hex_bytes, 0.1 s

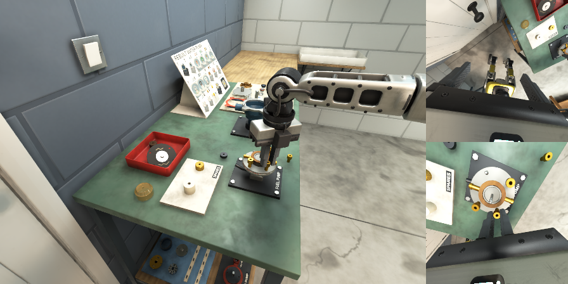R 148 356 404, 0 100 0, 97 0 25, 14. L -267 2 163, 0 100 0, 91 0 42, 110. Base. Head -25 36. Camera 460, 0 59 81, 100 0 0

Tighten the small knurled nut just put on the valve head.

8008008007FE800ABEEAB800800800800800800000800800800800800
